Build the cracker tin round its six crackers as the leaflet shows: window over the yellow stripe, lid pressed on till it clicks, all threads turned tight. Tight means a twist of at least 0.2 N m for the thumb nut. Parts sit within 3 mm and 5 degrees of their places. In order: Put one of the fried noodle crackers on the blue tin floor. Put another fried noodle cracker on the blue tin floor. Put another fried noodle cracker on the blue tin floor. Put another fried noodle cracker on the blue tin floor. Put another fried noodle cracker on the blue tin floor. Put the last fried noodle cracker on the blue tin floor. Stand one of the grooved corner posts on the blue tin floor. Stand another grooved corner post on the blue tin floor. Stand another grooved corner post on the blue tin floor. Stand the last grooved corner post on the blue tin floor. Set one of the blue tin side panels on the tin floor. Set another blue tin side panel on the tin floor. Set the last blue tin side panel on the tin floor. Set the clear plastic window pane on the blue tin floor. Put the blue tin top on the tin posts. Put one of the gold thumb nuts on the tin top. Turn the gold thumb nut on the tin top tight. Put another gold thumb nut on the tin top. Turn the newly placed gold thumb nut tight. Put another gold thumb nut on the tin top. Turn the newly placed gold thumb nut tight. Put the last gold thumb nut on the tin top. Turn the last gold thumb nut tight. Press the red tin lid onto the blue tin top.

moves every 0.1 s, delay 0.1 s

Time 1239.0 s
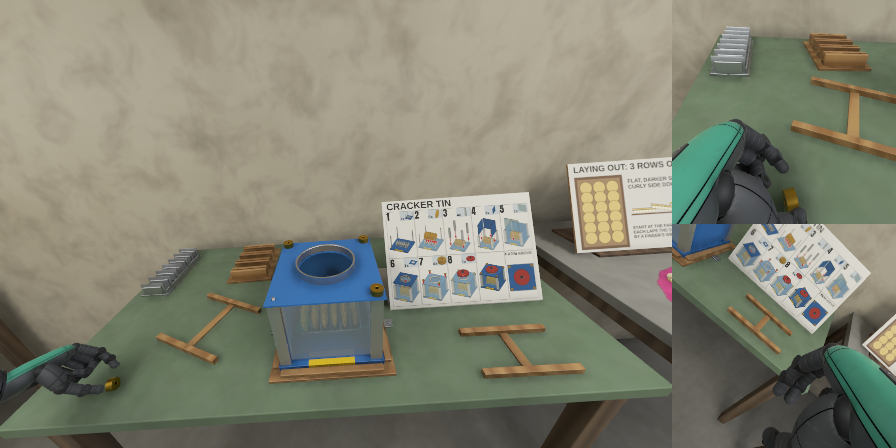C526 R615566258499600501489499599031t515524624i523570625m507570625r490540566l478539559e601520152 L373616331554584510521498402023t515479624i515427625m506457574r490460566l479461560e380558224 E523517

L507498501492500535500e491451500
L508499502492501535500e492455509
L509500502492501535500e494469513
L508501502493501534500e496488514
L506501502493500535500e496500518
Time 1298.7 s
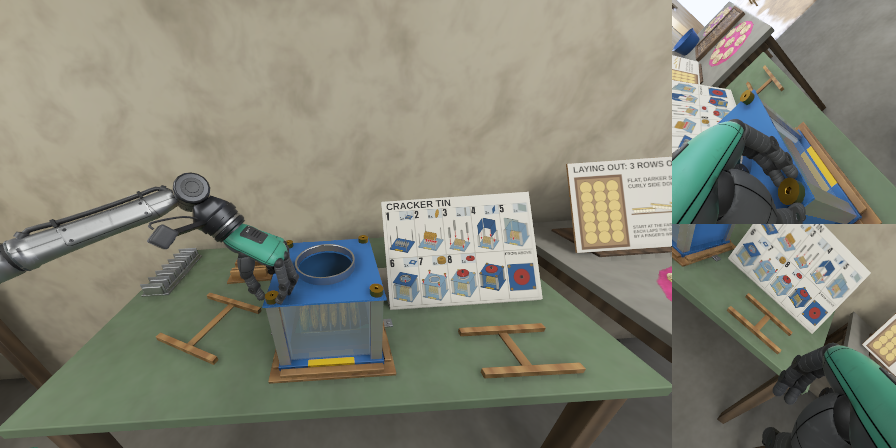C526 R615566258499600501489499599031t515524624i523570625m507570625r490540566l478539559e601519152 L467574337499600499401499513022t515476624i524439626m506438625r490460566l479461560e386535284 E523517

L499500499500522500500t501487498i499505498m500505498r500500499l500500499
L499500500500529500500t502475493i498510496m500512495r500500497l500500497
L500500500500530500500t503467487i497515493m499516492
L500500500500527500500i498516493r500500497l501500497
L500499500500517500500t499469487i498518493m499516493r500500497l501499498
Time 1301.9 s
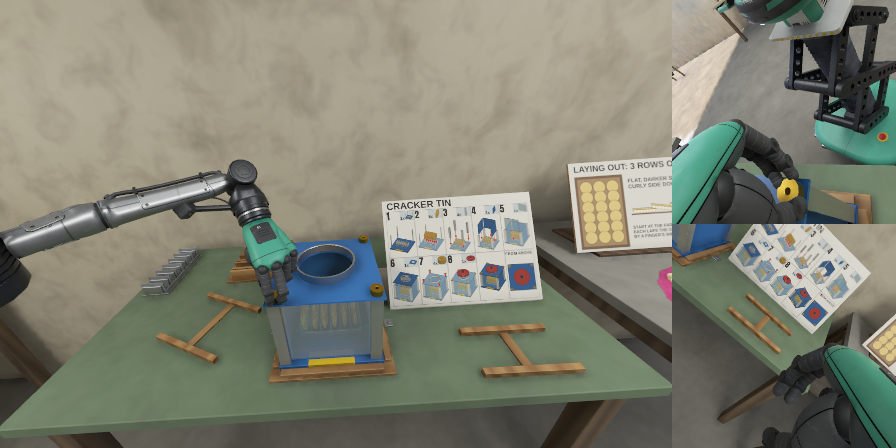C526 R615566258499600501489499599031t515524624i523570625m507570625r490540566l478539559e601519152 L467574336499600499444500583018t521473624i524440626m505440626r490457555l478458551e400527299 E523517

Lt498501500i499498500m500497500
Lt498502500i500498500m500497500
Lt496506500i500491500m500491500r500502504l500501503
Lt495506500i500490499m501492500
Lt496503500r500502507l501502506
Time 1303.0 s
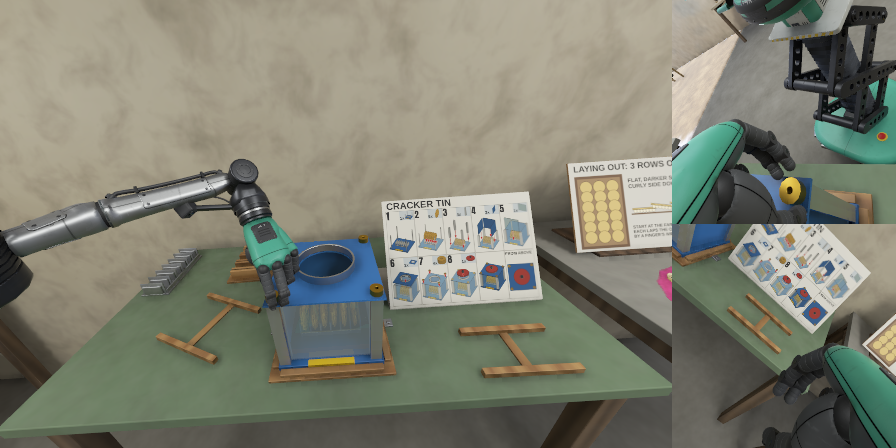C526 R615566258499600501489499599031t515524624i523570625m507570625r490540566l478539559e601519152 L467574336499600499445500583033t515478624i524429625m506429625r490460566l478460559e401527299 E523517

Lr500501501
Lr500501501
Lt500497500i500503500m500503500
L500500500t500495500i500505500m500505500
Li500505500m500505500
Lt500496500i500505500m500505500
L500500500t500501500i500505500m500505500
Li500505500m500505500
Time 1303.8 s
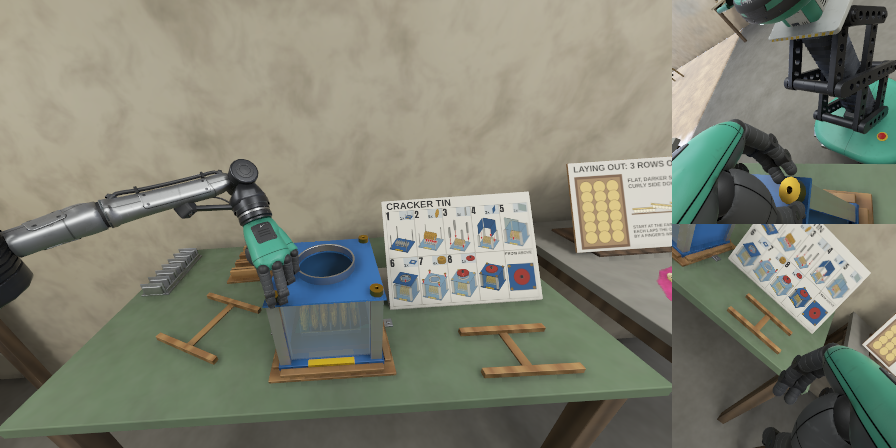C526 R615566258499600501489499599031t515524624i523570625m507570625r490540566l478539559e601519152 L467574337499600499445500583023t515474625i524436625m506436625r490460566l478460559e401527299 E523517

Li500505500m500505500
Li500501500m500503500
Lt501487497i499506498m500506497r500500499
Lt502474492i498511495m499511494r500500497l501500498
Lt503470490i497514495m499513493
Lt502477493i498511496m499510495r500500497l501500497
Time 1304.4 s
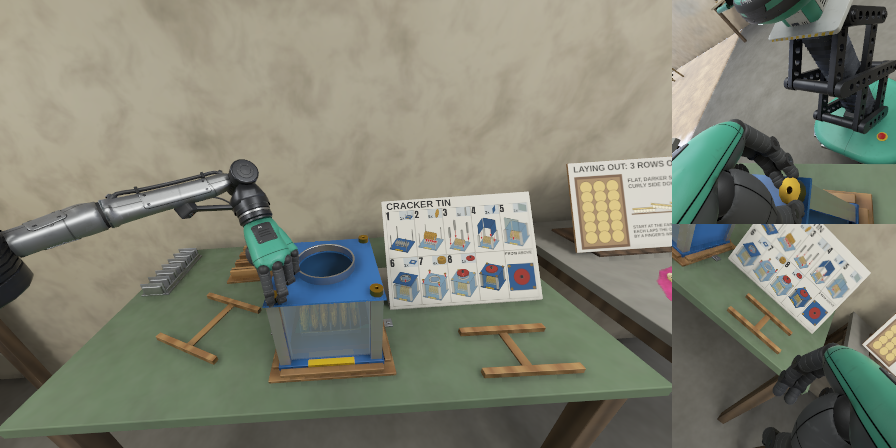C526 R615566258499600500489499599031t515524624i523570625m507570625r490540566l478539559e601519152 L467574336499600499445500583017t515472624i524440625m506440625r490460564l479460558e401527299 E523517

Lt502478493r500500497
Lr500500497l500500498
L500500500500507500500r500500497l500500498
L500500500500518500500
L500500500500525500500r500499497l500499498e517494512
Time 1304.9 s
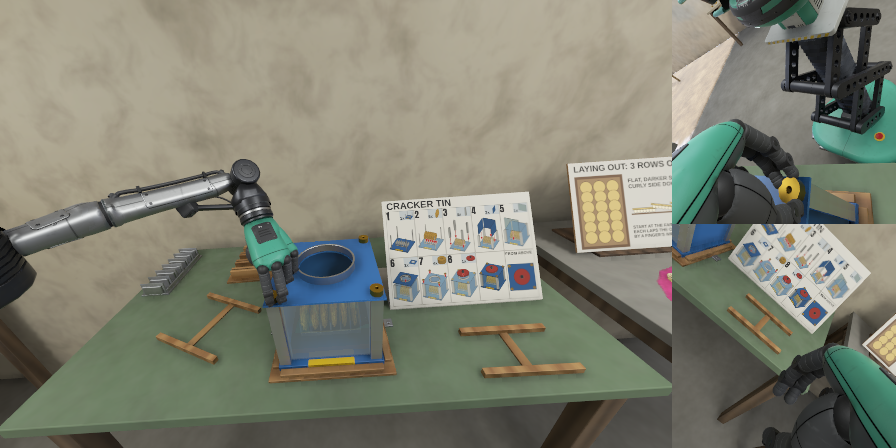C526 R615566258499600501489499599031t515524624i523570625m507570625r490540566l478539559e601519152 L467574337499600499458500591016t517471624i524439625m505441625r490460560l479460554e403527301 E523517

L500499499500527501500t501477492i497512496m500511495l500499498
L499499499500521501500t499474490i497514494m500512494r500499498l500499498
L499499499500511500500t498471488i497516493m500512493r500499498l500499498
Lt496470488i497518493m500512494
Lt495470488r499499499l500499499
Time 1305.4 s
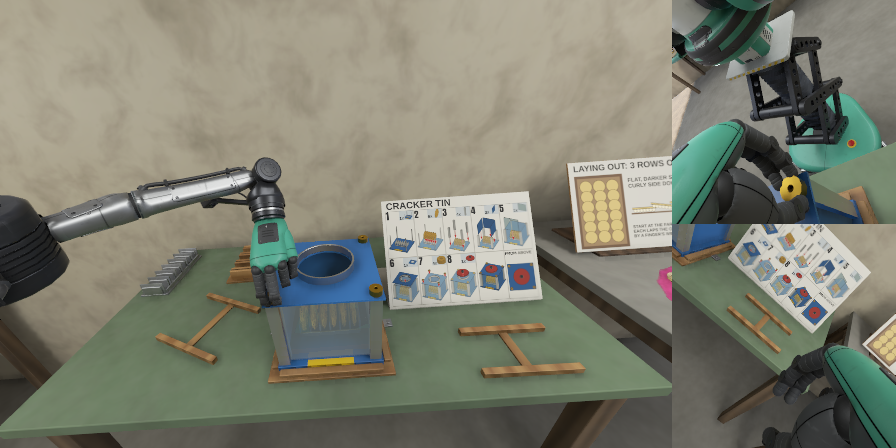C526 R615566258499600500489499599031t515524624i523570625m507570625r490540566l478539559e601519152 L467574337498600499480500598016t521471624i523438625m505442624r490458556l478459551e408525304 E523517

Lt494470488r499499499
L499499499500501501500
L499499499500506500500
L499500499500511500500t493470488r500499500
L499500499500513500500
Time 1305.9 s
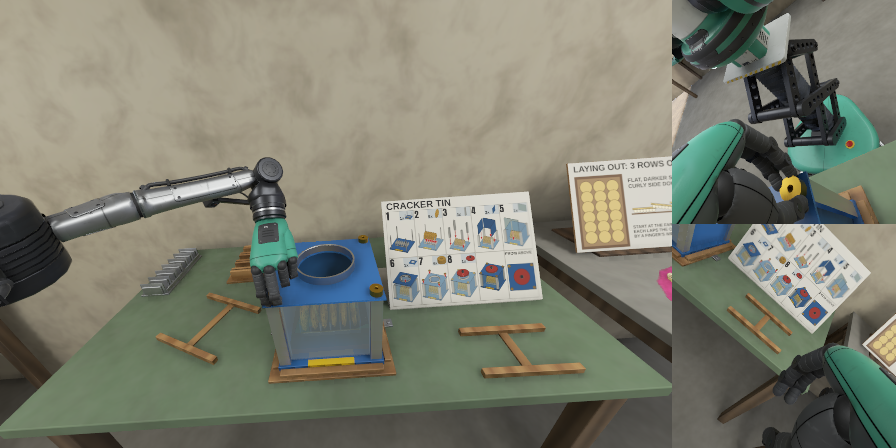C526 R615566258499600500489499599031t515524624i523570625m507570625r490540566l478539559e601519152 L467574337499600499487501599015t521471624i522438625m504442625r490458556l478458551e409525305 E523517

L499499499500511501500t491470487e507496503
L499499499500507501500
hold
L499500499500501500500t489470487
hold
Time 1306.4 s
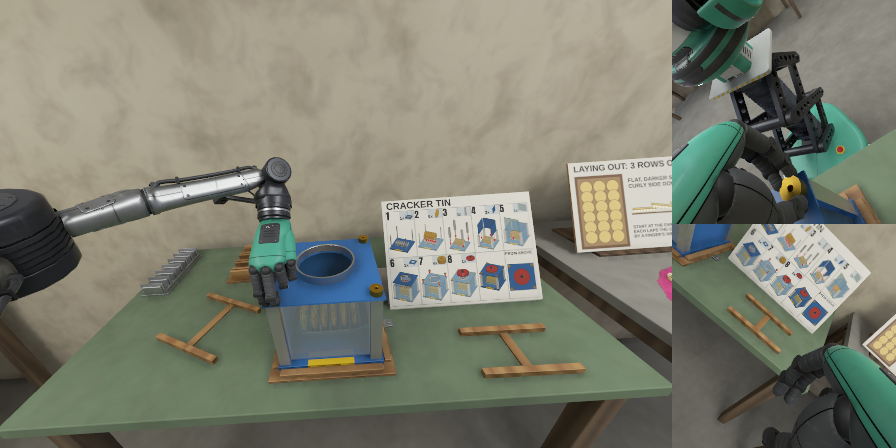C526 R615566258499600500489499599031t515524624i523570625m507570625r490540566l478539559e601519152 L467574337498600499497501600016t520471624i522438625m504442625r490457556l478458551e411524306 E523517

hold
Lt494485495i500509497m501506497
L498500499501499500500t501500500i500500501m500501500
L498500499501496500500t501501500i500499500m500499500
L499500499500490500500t500501500i499498500m500498500
L499500500500475500500t499501500i499498500m500497500
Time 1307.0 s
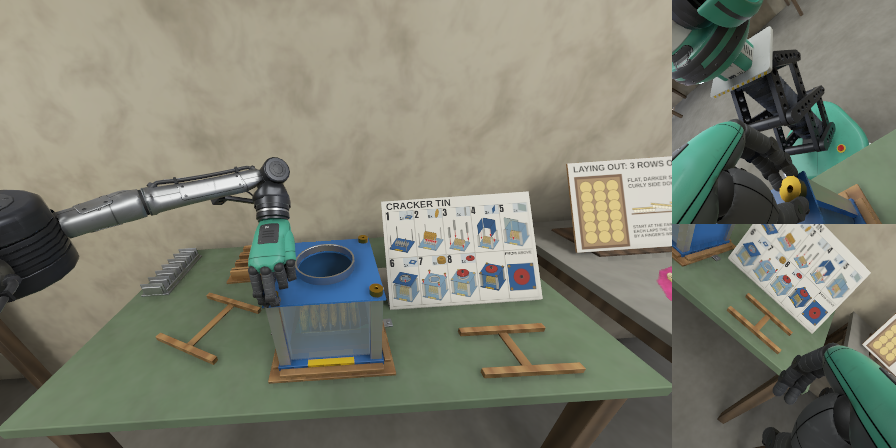C526 R615566258499600501489499599031t515524624i523570625m507570625r490540566l478539559e601519152 L466574337498600500493500600019t521473624i523437626m504441625r490457556l478458551e409524305 E523517

L499500500500460500500t500502500i500497500m500497500e476505483
L499499500500451500500t498505500i500495500m500491500r500502503l501502502
L500499500500450500500t496505500i501496499m501492500r500503504l500501503
L501499501500458499500t496502500m502494500r500502506l501502506
L501499501500468499500t497499500i501499500l500500504
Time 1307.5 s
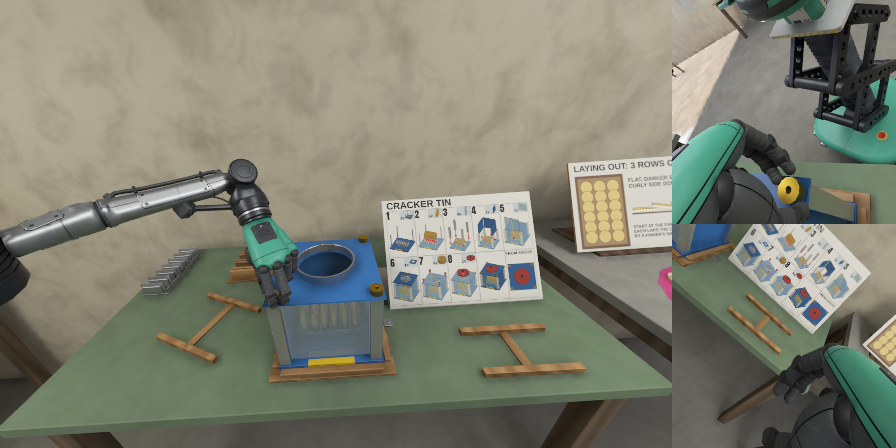C526 R615566258499600501489499599031t515524624i523570625m507570625r490540566l478539559e601519152 L467574337497600499431499572031t517478624i523432625m505432625r490460559l478459553e396529296 E523517

L501499500500482499500l500500502
Lt499498500r500500502l500500502
Lr500500502
Lr500500502
Lr500500502l500500501
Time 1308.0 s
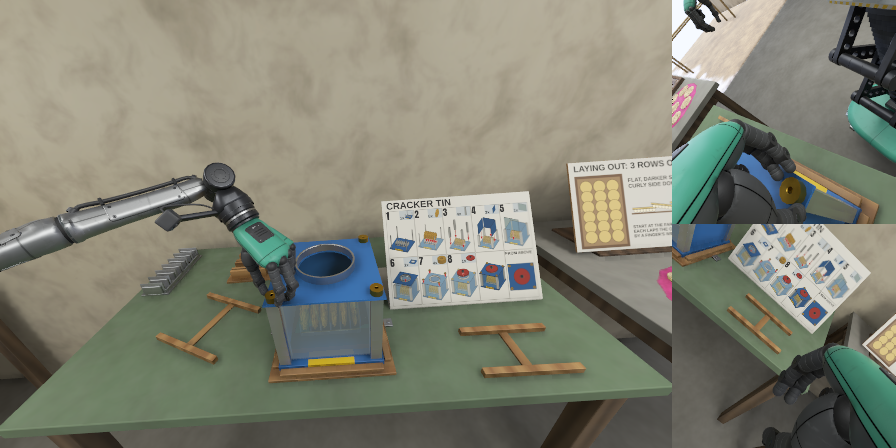C526 R615566258499600501489499599031t515524624i523570625m507570625r490540566l478539559e601519152 L467574337499600499417500555030t515476624i523431626m506431625r490460565l478460558e393530293 E523517

Lt500495500i500506500m500504500r500500502l501501502
L499500500
Li500506500m500504500
L500500500500501500500t500501500i500506500m500504500
Li500502500m500504501
L500500500500501500500i500501499m500504500
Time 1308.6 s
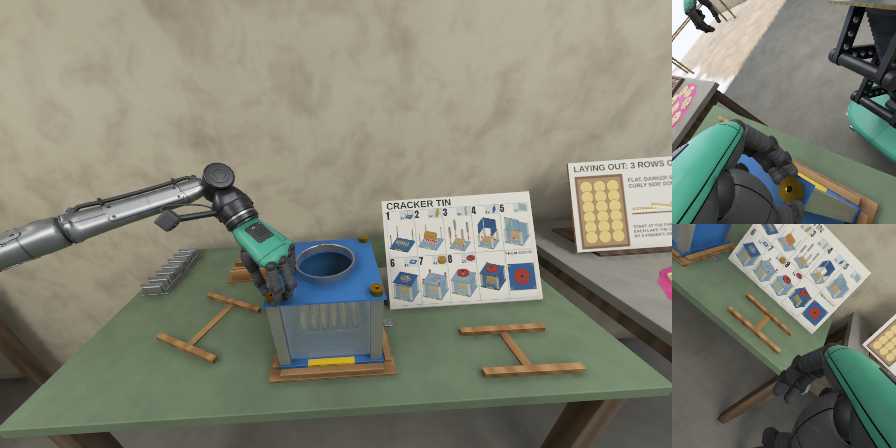C526 R615566258499600501489499599031t515524624i523570625m507570625r490540566l478539559e601519152 L467574337499600499417500556022t515474625i524438626m506436625r490460566l479461560e393530293 E523517

L500500500500501500500m500505500
L500500500500502500500m500506500
L500500500500505500500t501484496i499509498m500507497r500500499l500500499
L499500500500510500500t503471490i498515495m499512493r500500497l500500497e507494506
L499500500500517500500t504460482i497520492m499517489l501500497
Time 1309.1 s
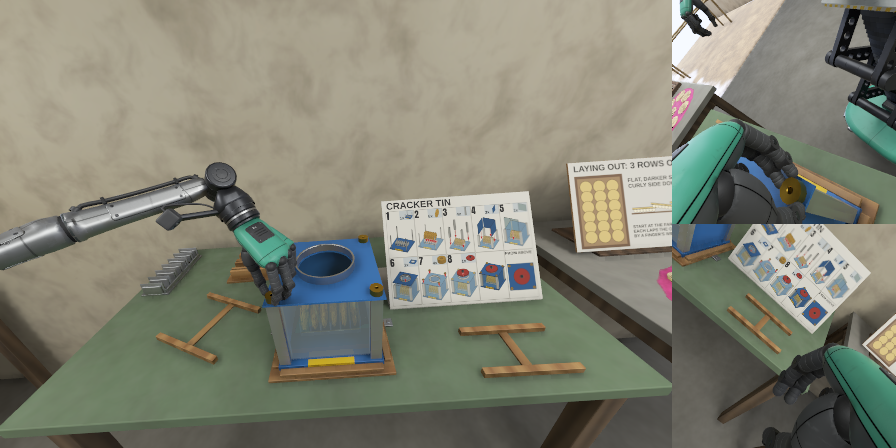C526 R615566258499600501489499599031t515524624i523570625m507570625r490540566l478539559e601519152 L467574337499600499420500560018t515473624i524439625m506441626r490460566l479461559e395529294 E523517

L499500500500524500500t503468487i497515494m499514492r500500497
L499500499500528500500t501469487i497516493m500515492r500500497l501499497
L499500499500527501500t499466485i496519492m500516491
L499499498500521501500t498463483i496522491m500517491r500500497l500500498
Lt494463482m499516491r500500497l500500498
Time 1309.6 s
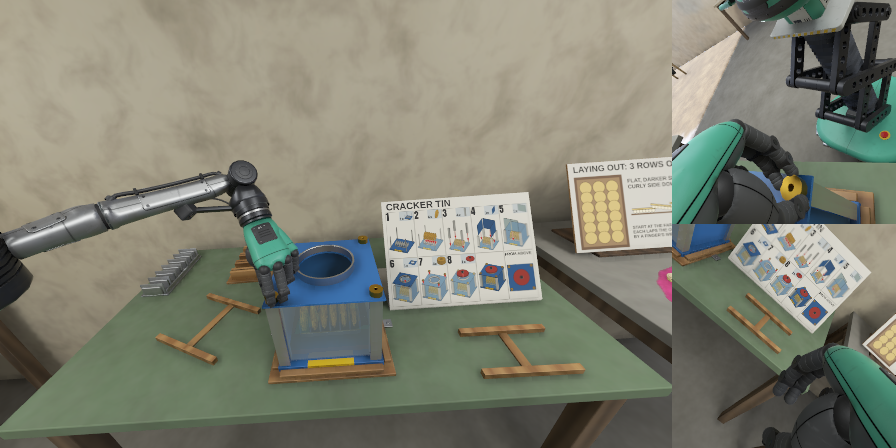C526 R615567258499600500489500599031t515524624i523570625m507570625r490540566l478539559e601519152 L467575337499600499450500587015t524471624i525438625m506442624r490460561l479460555e402527301 E523517

L497499498500504500500l500500498
Lt491463482r500499497l500499498
hold
Lt497473489i498518493m501511494
Lt497490497i499506498m501504498r500500501
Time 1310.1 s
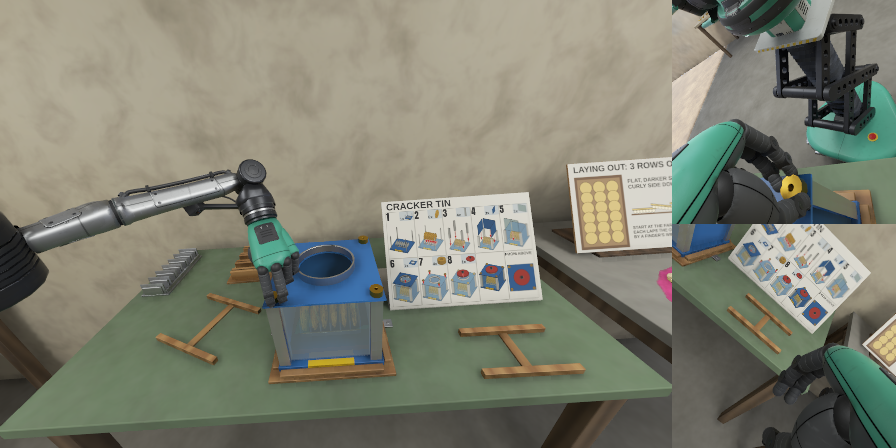C526 R615567258499600500489499599031t515524624i523570625m507570625r490540566l478539559e601519152 L467575337499600499455500589015t524470624i523438625m504443624r490459557l479460552e403527301 E523517

Lt500501500i500499500m500499500r500501501l500501501
Lt499501500i499499500m499498500r500501501
Lt499501500i500498500m499498500
Lt500501500i500498500m500498500
L499500500t498505500i500495500m500493500r500500501l500500501
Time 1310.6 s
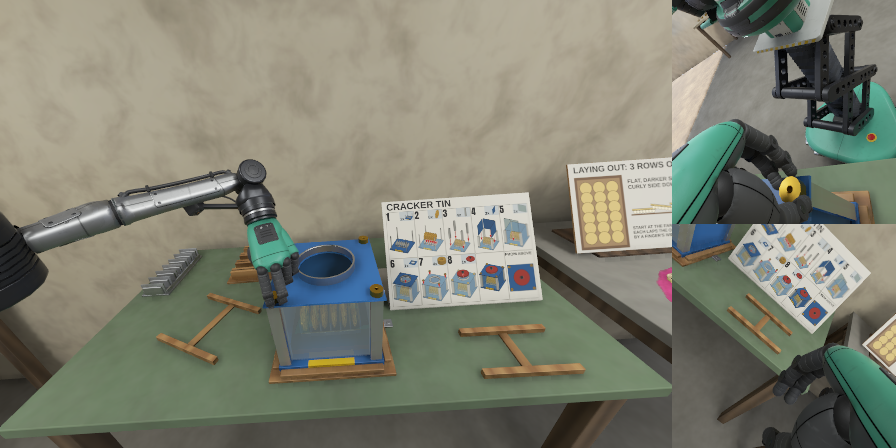C526 R615566258499600501489499599031t515524624i523570625m507570625r490540566l478539559e601520152 L467575337498600499456500590020t524473624i523435626m504440625r490460558l478460553e403527302 E523517

Lt495506500i500494500m501488500r500500503l501501502
Lt493504501m502490500r500500504l501501503
Lm502495501l501501503
L500498500t496500501r500500502e501496499
L500488500t497499500r500500502l500500502e501493499
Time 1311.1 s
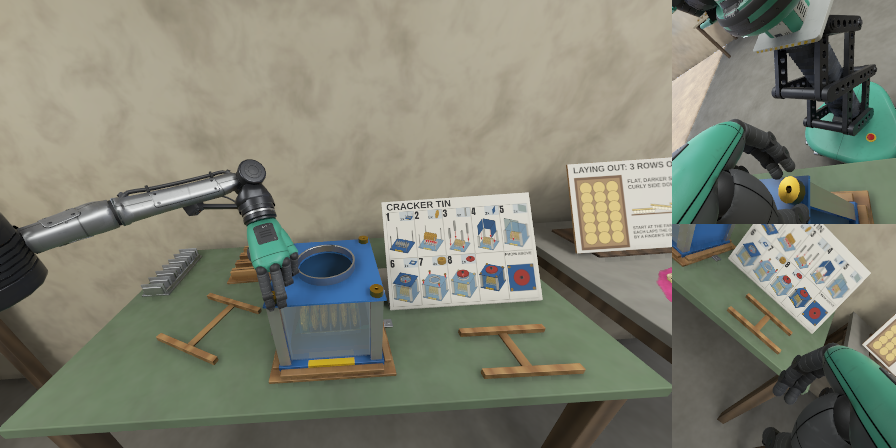C526 R615566258499600501489499599031t515524624i523570625m507570625r490540566l478539559e601519152 L467574337498600499455500590034t517478625i523429626m506429626r490460563l479462557e403526301 E523517

R499500499500501500500 L500476500m500501500r500500502
L500463500
L500455499r500500502l500500501
L500452500
L501454500r500499501l500499501e509484502
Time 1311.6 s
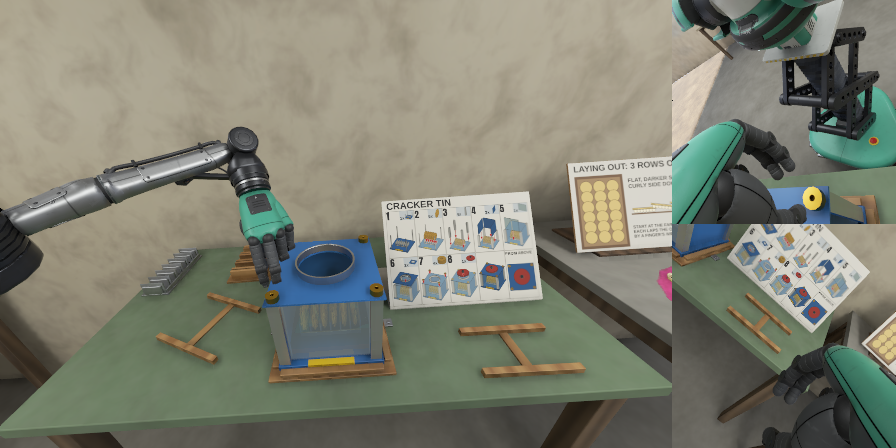C526 R615566257499600501489499599031t515524624i523570625m507570625r490540566l478539559e601519152 L467554337499600499455500589033t515477625i523429626m506429626r490461566l479462559e405521301 E523517

L501463500l500499501e508485501
L500474500e506488500
L499487500
hold
L500500500
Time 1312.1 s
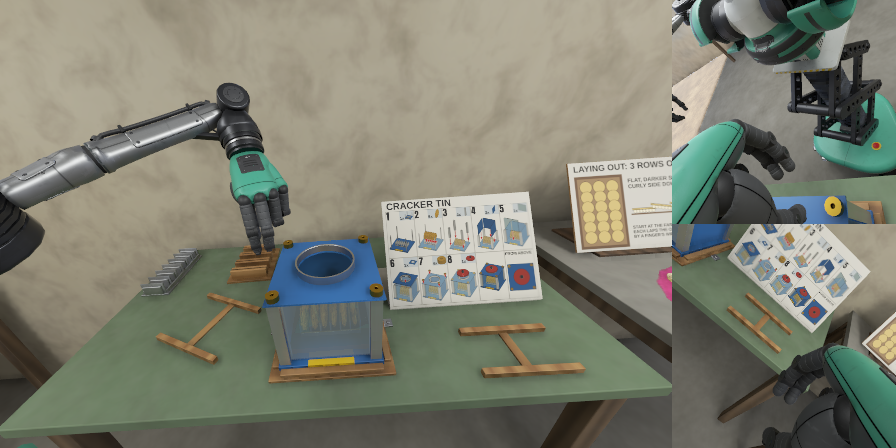C526 R615566257499600500489499599031t515524624i523570625m507570625r490540566l478539559e601519152 L467545337498600499455500589032t515477624i523429626m506429626r490460566l479461559e407517301 E523517

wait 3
R500499500 L500499500
R500494500e501496500 L499494499e500507503
R500487499e502490499 L499486498e501507505
R500478499e503483498 L498479499501500500500e501494502
R499473498e503479498 L499473499e503479498
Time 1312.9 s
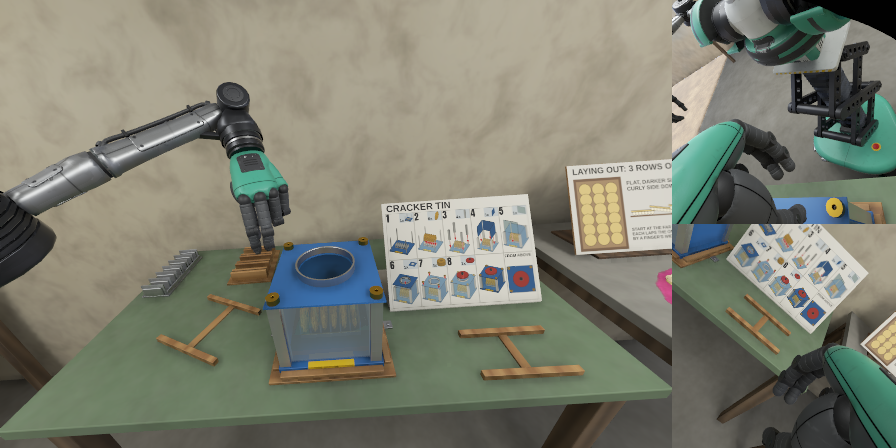C525 R616566259499600501490499599031t515524624i523570625m507570625r490540566l478539559e602521153 L467545338498600499455500589032t515477624i523429626m506429626r490460566l479461559e408522304 E523517

R499472498e503479499 L500471499e504473497
R500476499e503481499 L501475499e503475497
R500478501e503481500 L500478500e503476497
R501480501e503482500 L500482501e502478497
R500481501e503482500 L500482501e502478497
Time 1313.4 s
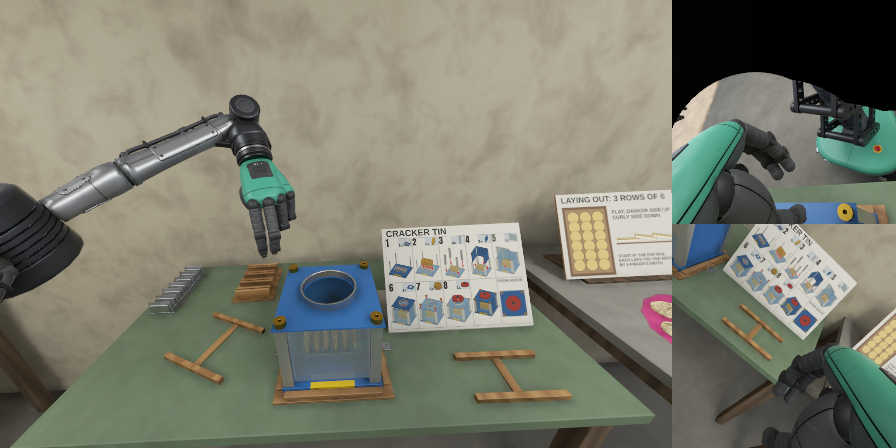C522 R618566263499600501490499599031t515524624i523570625m507570625r490540566l478539559e605522157 L469544343498600500455499590032t515477624i523429626m506429626r490460566l479461559e412521308 E523517

R500481500e503481500 L500481500e502477497
R500480500e502479500 L500480500e502475497
R500482500e502479500 L500483500e502477498
R500488501e502480500 L501489501499500500500e502480498
hold
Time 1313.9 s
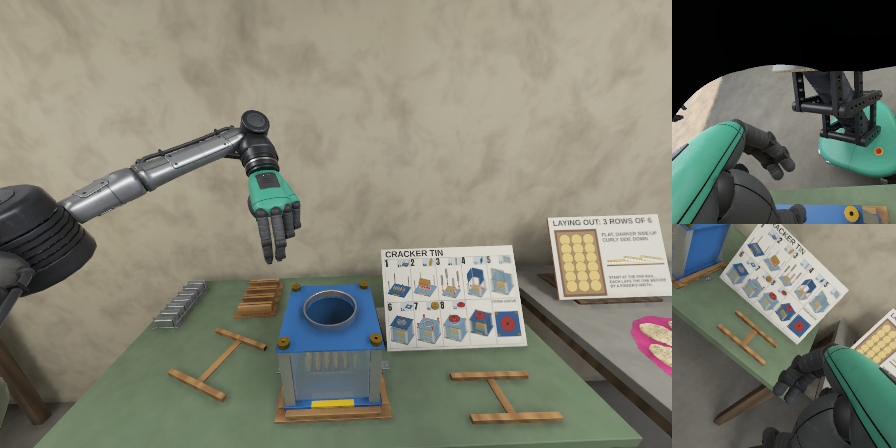C520 R620568267499600500490499599031t515524624i523570625m507570625r490540566l478539559e608524161 L471547347498600500456499590032t515477624i523429626m506429626r490460566l479461559e415522310 E523517

hold
R500502500
hold
hold
hold
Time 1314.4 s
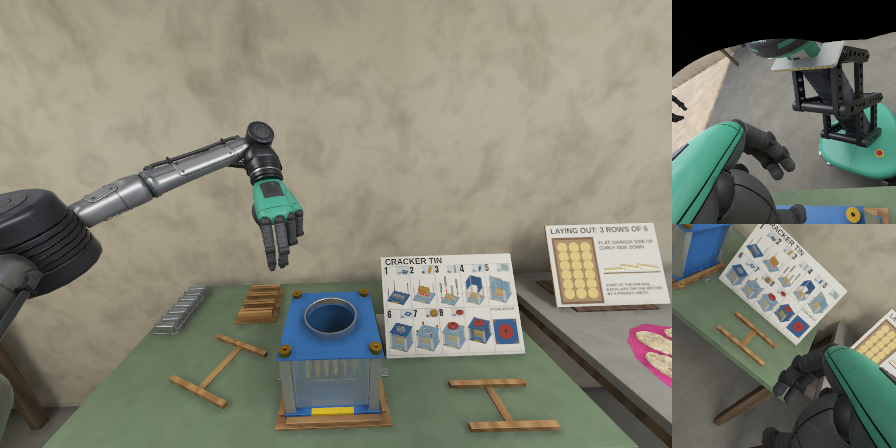C520 R620571268499600500490500599031t515524624i523570625m507570625r490540566l478539559e608525161 L472549348498600499456500590032t515477624i523429626m506429626r490460566l479461559e415523311 E523517

B501500498
B505500492
L500500501 B510499485
B515498477
B520498470
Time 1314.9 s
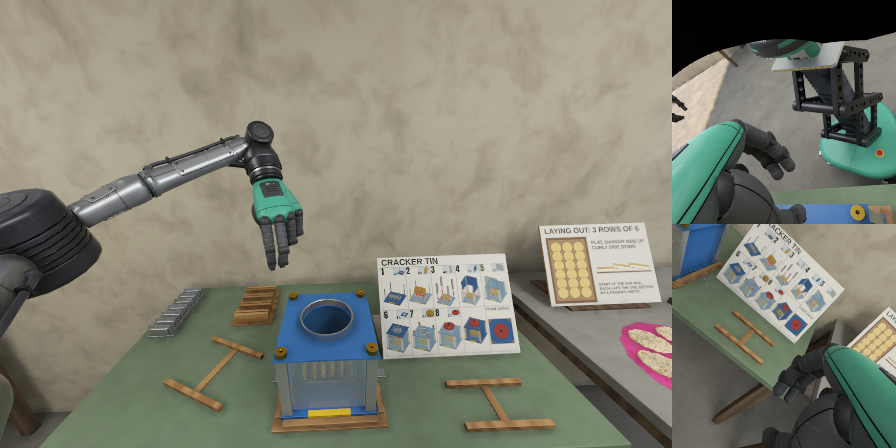C520 R620570268500600501490499599031t515524624i523570625m507570625r490540566l478539559e609525162 L472549348498600499456500590032t515477624i523429626m506429626r490460566l479461559e416523311 E523517

B525497462
B529497456
B532496450
B536496445
B540494439
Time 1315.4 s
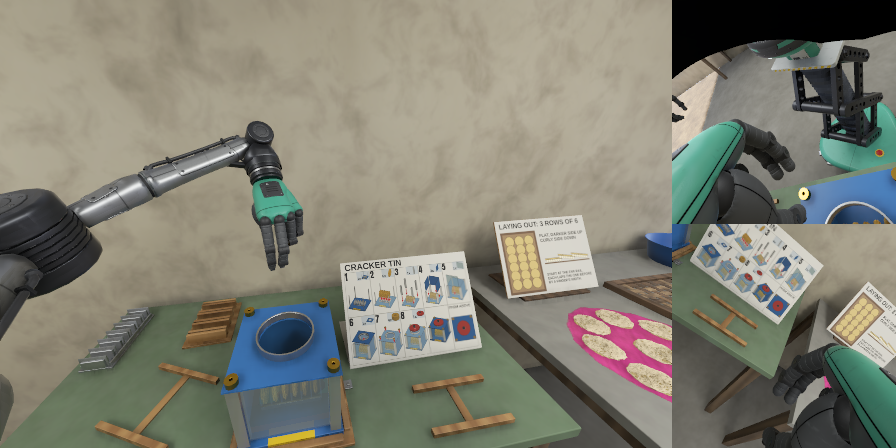C520 R620570268499600501490499599031t515524624i523570625m507570625r490540566l478539559e608525161 L472549348498600499456500590032t515477624i523429626m506429626r490460566l479461559e418523314 E523517

B542494435
B544494432
B546494430
B548493427
B548493426
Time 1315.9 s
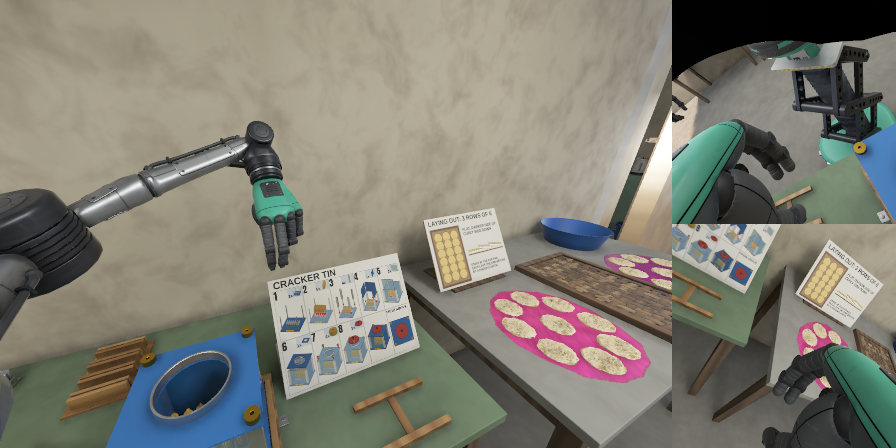C520 R620570268499600500490499599031t515524624i523570625m507570625r490540566l478539559e608525161 L472549348498600499456500590032t515477624i523429626m506429626r490460566l479461559e419523315 E523517

B548493426
B547493427
B547493428
B545494431
B543494434
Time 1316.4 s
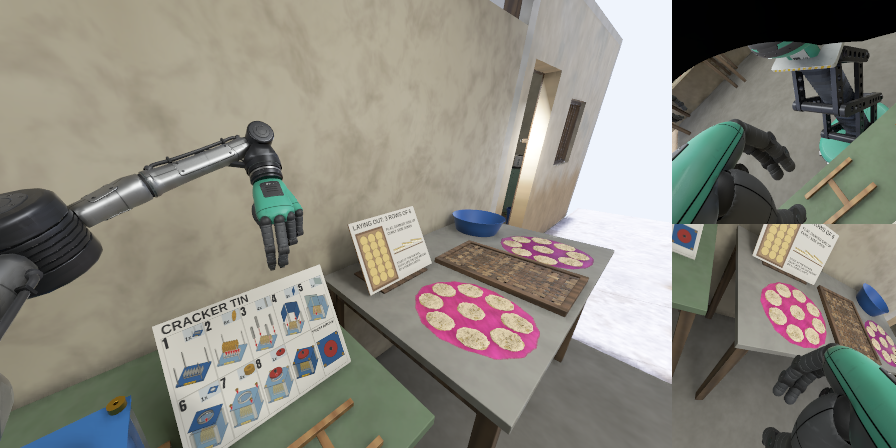C520 R620570268499600500490499599031t515524624i523570625m507570625r490540566l478539559e608525161 L472549348498600499456500590032t515477624i523429626m506429626r490460566l479461559e419523315 E523517

B540495438
B538495442
B534496448
B530496454
B526497460
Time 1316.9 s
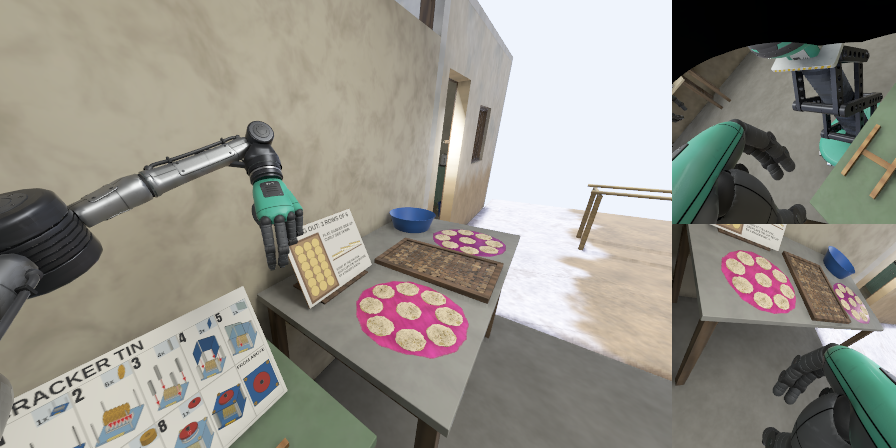C520 R620571268499600500490500599031t515524624i523570625m507570625r490540566l478539559e608525161 L472549348498600499456500590032t515477624i523429626m506429626r490460566l479461559e415523310 E523517

B522498467
B517499475
B512499482
B507499489
hold
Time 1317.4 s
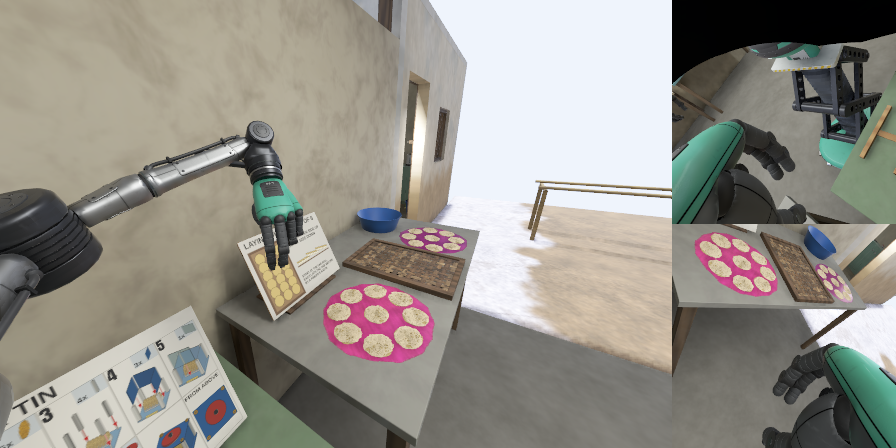C520 R620571268499600500490500599031t515524624i523570625m507570625r490540566l478539559e608525161 L472549348498600499456500590032t515477624i523429626m506429626r490460566l479461559e416523311 E523517

hold
hold
hold
hold
hold
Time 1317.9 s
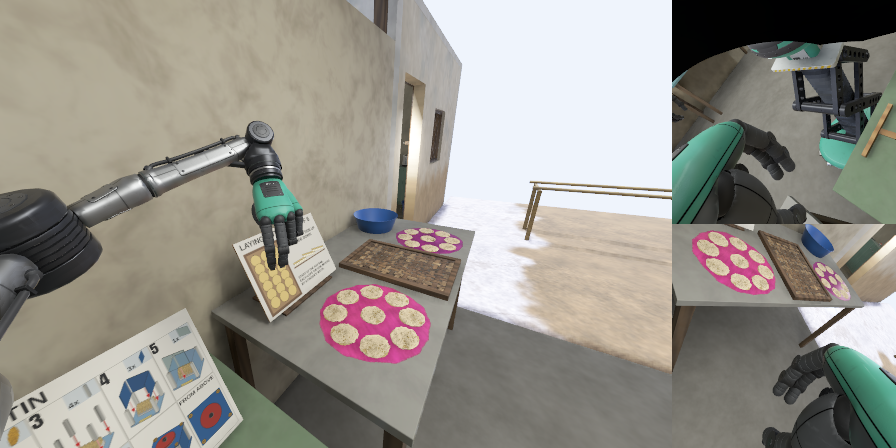C520 R620570268499600501490499599031t515524624i523570625m507570625r490540566l478539559e608525162 L472549348498600499456500590032t515477624i523429626m506429626r490460566l479461559e415523311 E523517

hold
hold
E501501
E510515
E528542
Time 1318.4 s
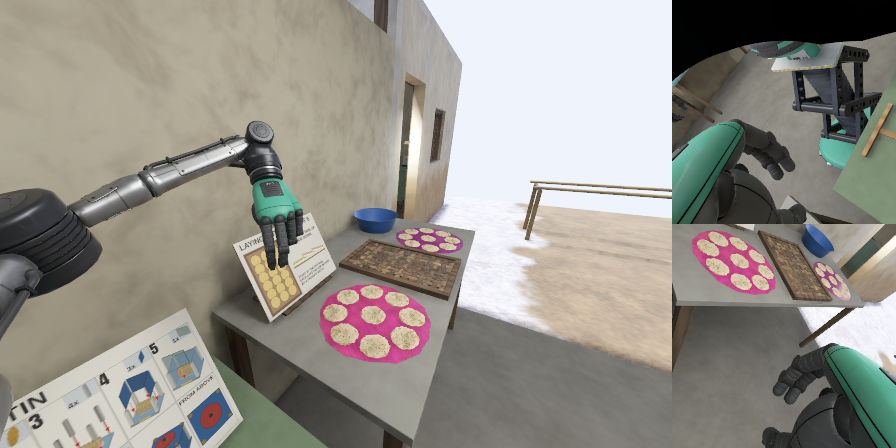C521 R620570267499600500491499600031t515524624i523570625m507570625r490540566l478539559e608525161 L473549348498600499456500590032t515477624i523429626m506429626r490460566l479461559e416523312 E524518

E552578
E574611
E588633
E592640
E585630
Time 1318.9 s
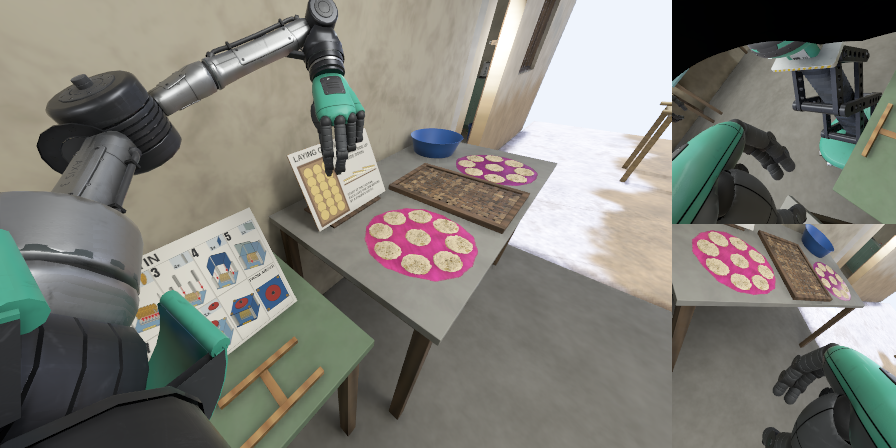C546 R627561235500600501520499598031t515524624i523570625m507570625r490540566l478539559e585516137 L509539355498600500484500599032t515477624i523429626m506429626r490460566l479461559e444513336 E541543

E568604
E544567
hold
hold
hold
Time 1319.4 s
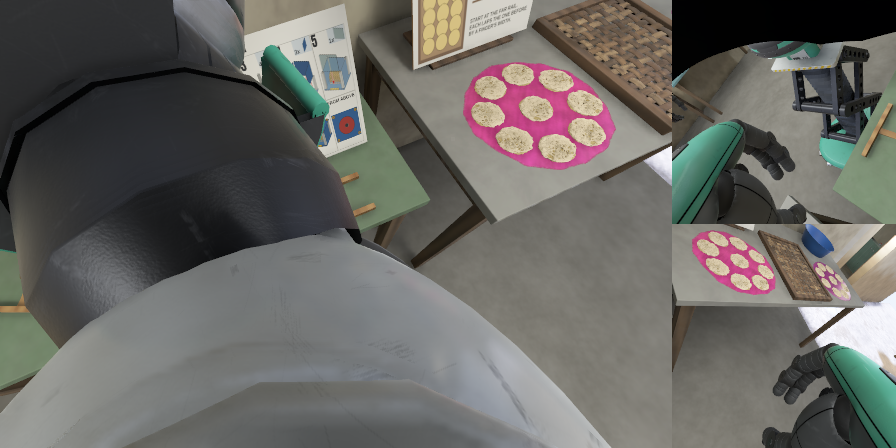C570 R624554207500600501546499589031t515524624i523570625m507570625r490540566l478539559e556509125 L544533355498600500512500599032t515477624i523429626m506429626r490460566l479461559e477507355 E557568

hold
hold
hold
L491502506500493500500t500502500i500499500m500498500
L482505513500485500500t500506500i500495500m500494500
L470508522500475500500
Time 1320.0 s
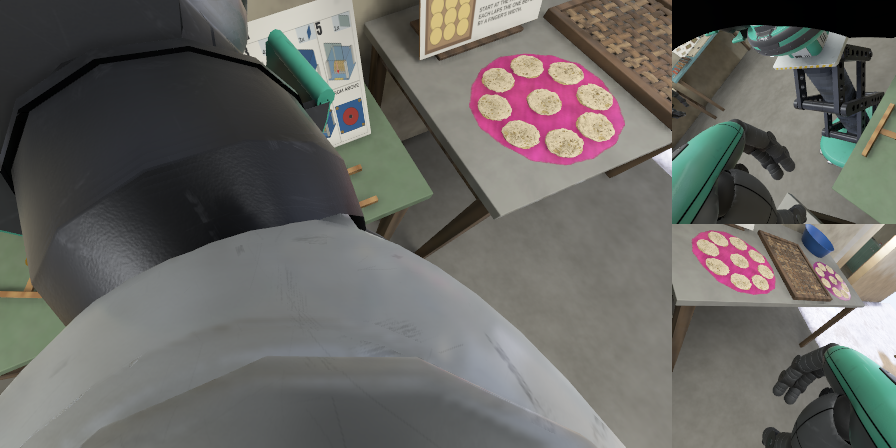C570 R624554206500600501547499588031t515524624i523570625m507570625r490540566l478539559e555509125 L541534358498600500500500600039t515480625i523426626m506426626r490460566l479461559e472508356 E557569

L463510526500469500500
L459511529500466500500
L459511529500466500500
L459511529500466500500
L459511529500466500500
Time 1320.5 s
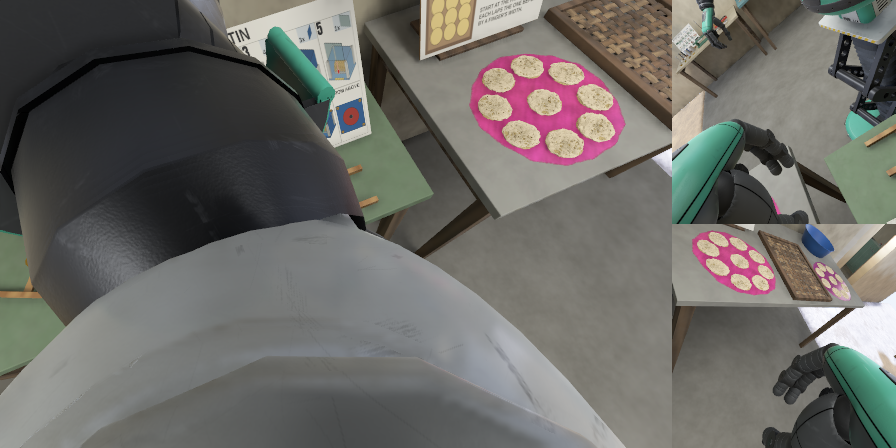C570 R624554206500600501547499588031t515524624i523570625m507570625r490540566l478539559e555509124 L521540373498600499444499583044t515482624i523424626m506423626r490460566l479461559e448517354 E557569

L459512529500465500500
L459512529500465500500
L459512529501466500500
L460512529501466500500e470521479
L460511529501466500500e474523479
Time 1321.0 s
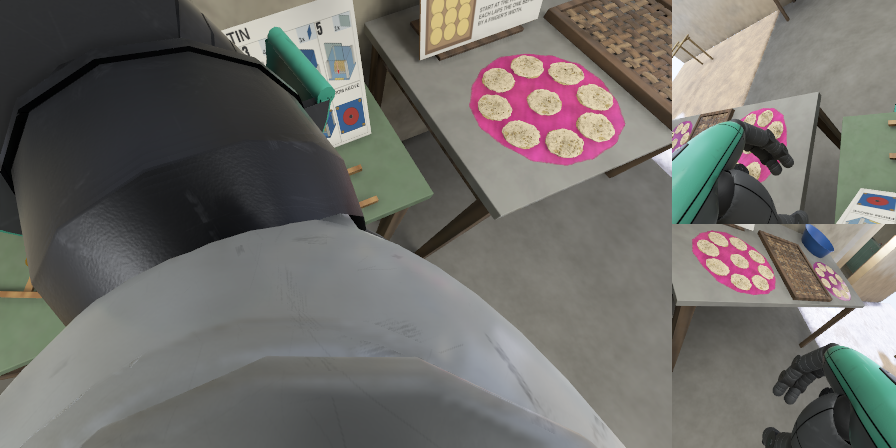C570 R624554206500600501547499588031t515524624i523570625m507570625r490540566l478539559e555509124 L503545386499600499409499542044t515482624i523424626m506423626r490460566l479461559e429527345 E557569

L460511528500465500500
L460511528500466500500
L459513529500466501500
L459512529501466501500
L460511529501465500500
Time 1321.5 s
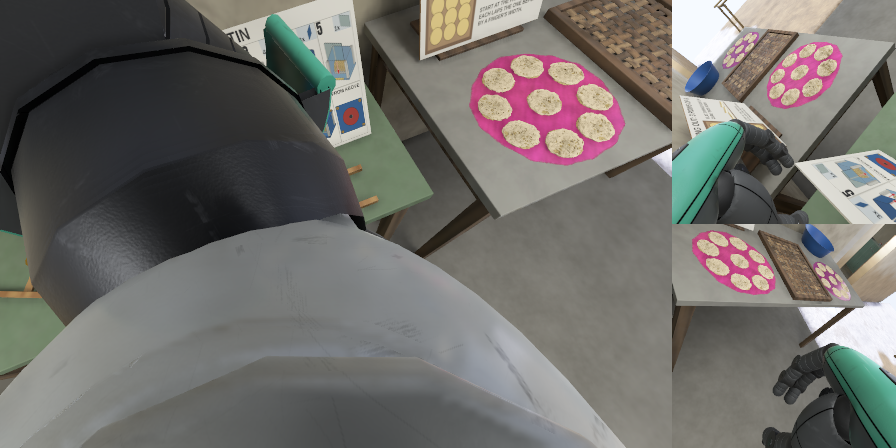C570 R624554206500600501547499588031t515524624i523570625m507570625r490540566l478539559e555509124 L480552402499600499403499477044t515482624i523424626m506423626r490460566l479461559e419535335 E557569

L461511528501466500500e488510484
L463510526500469500500
L471508521500476500500
L480505515501483501500
L491503508501491501500
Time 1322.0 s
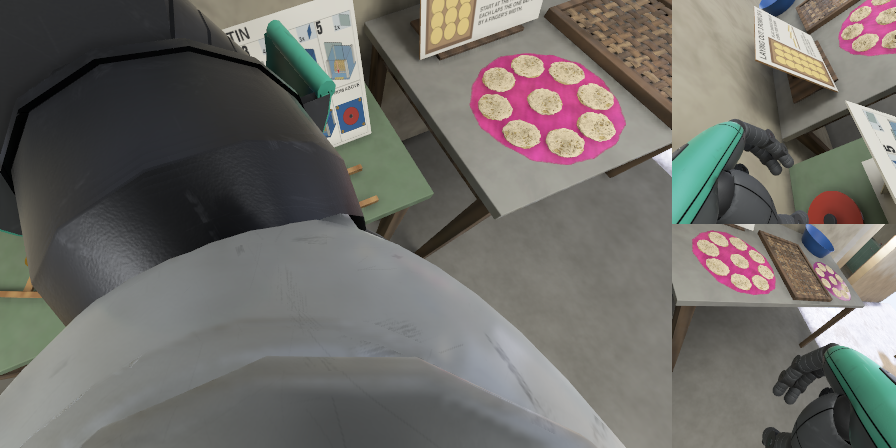C570 R624554206500600501547499588031t515524624i523570625m507570625r490540566l478539559e555509124 L465556413500600500421500438044t515482624i523424626m506423626r490460566l479461559e414538329 E557569

L497501502
L500500500
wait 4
L501500500
hold
hold
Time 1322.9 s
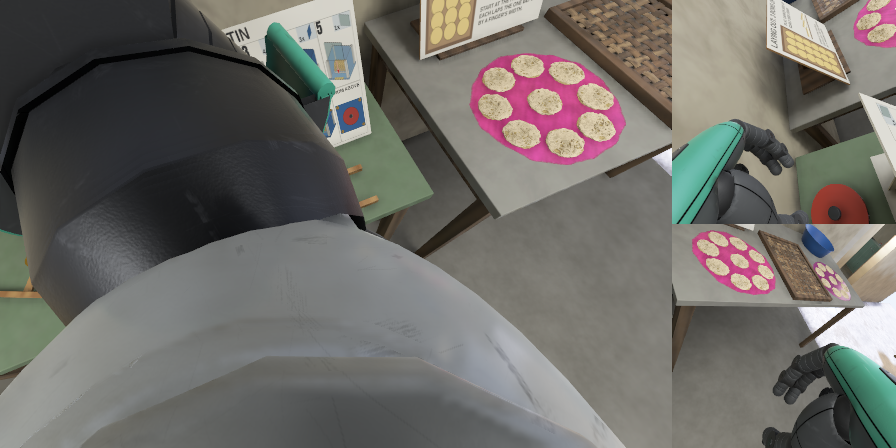C570 R624554206500600501547499588031t515524624i523570625m507570625r490540566l478539559e555509124 L465556413499600500422500437044t515482624i523424626m506423626r490460566l479461559e414538329 E557569

hold
R500503500 L500502500e497496497
R500510500e500506501 L500509500e494489495
R501519500e500512502 L500518500e492486493
R501526500e500517502 L501524500500500501500e494489493
R501524501e499517502 L502523501e497495494
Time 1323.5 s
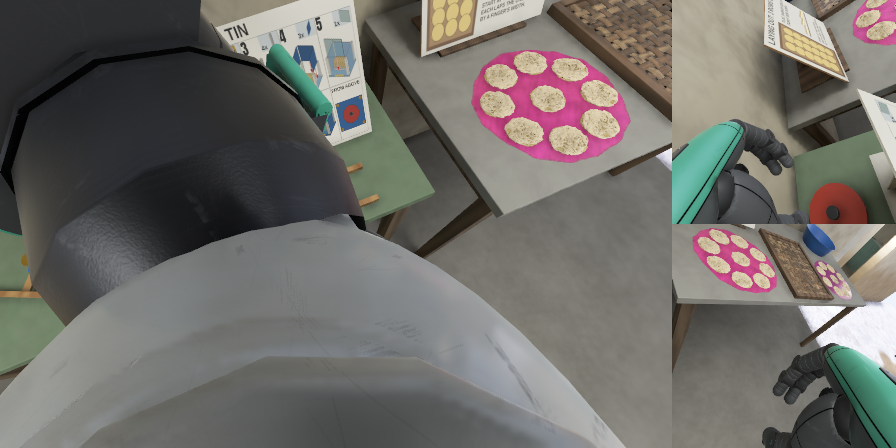C571 R623555206500600501547500588031t515524624i523570625m507570625r490540566l478539559e554509124 L464558413499600499422499437044t515482624i523424626m506423626r490460566l479461559e411529326 E557569

R500521501500500500500e499517502 L501520501e499499495
R499519500e498518502 L499518500e500502495
R499514499e497519502 L499513500e501504495
R499506499e497515501 L499506499501500499500e502502496
Le500499496
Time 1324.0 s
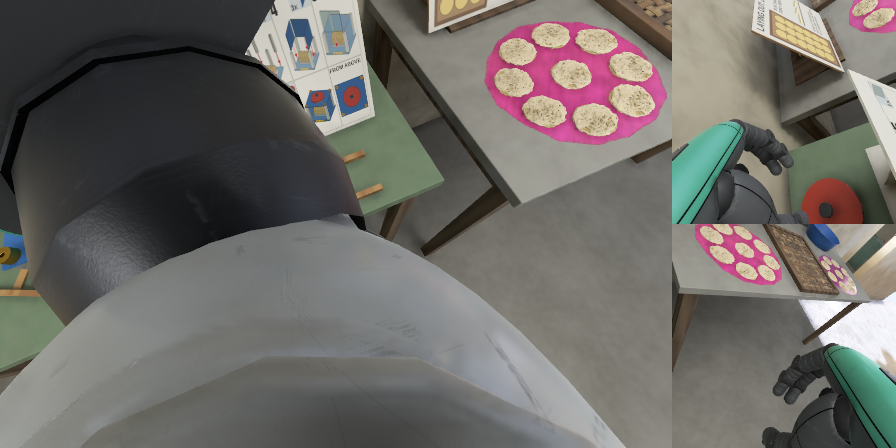C571 R620554204500600501547500588031t515524624i523570625m507570625r490540566l478539559e550506123 L461555410499600500422499437044t515482624i523424626m506423626r490460566l479461559e407518321 E557569

hold
hold
hold
hold
hold
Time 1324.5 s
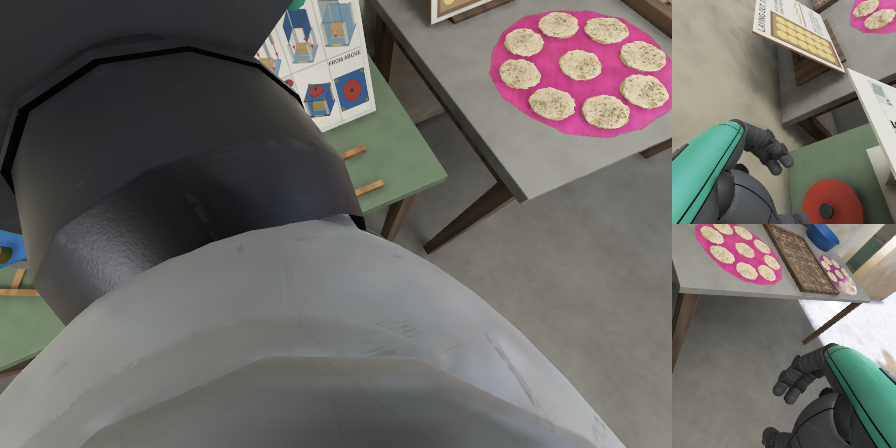C571 R619553204500600501547500588031t515524624i523570625m507570625r490540566l478539559e550506123 L461555410500600500422500437044t515482624i523424626m506423626r490460566l479461559e407517321 E557569

Le500509502
Le500515502
Le501515504
L500501500499500500500
hold
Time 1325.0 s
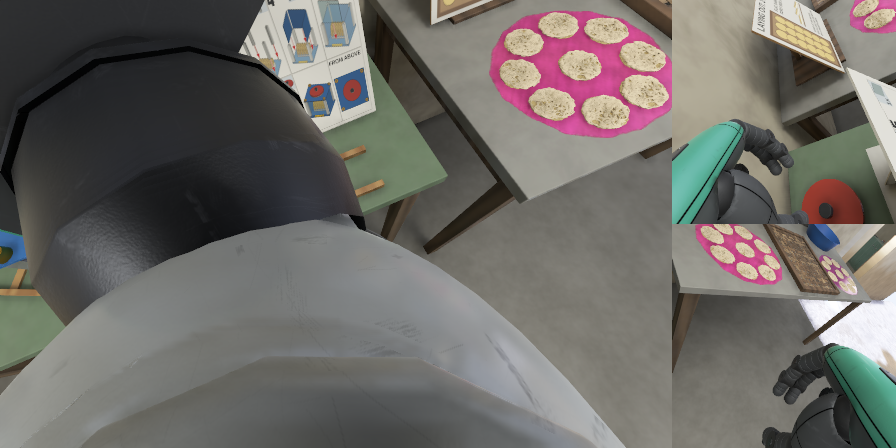C571 R620553204500600501547500588031t515524624i523570625m507570625r490540566l478539559e550506123 L461555410500600500422500437044t515482624i523424626m506423626r490460566l479461559e407522322 E557569

hold
hold
L499509508499498501500
L498519517498495503500
L498530527497493504500
L498535532496491504500
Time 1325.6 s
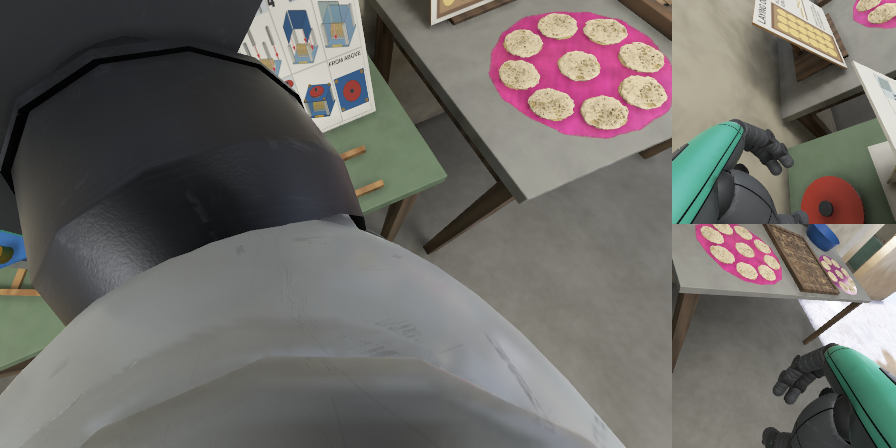C571 R620553204500600501547500588031t515524624i523570625m507570625r490540566l478539559e550506123 L460562416497600497426496433044t515482624i523424626m506423626r490460566l479461559e410522326 E557569

L498540529496492504500
L498542523497493503500
L498543516499496502500
L498543510500497501500
L499543504
